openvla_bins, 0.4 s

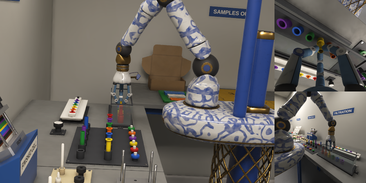R -78 47 1793, -6 98 21, 5 21 -98, 10, tips 0 -12 145, 13 7 146, -11 6 146. Base. Camera 512, 7 -97 -21

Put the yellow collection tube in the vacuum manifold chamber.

128 129 128 128 128 128 28 128 117 133 142 136 135 114 136 135 128 128 128
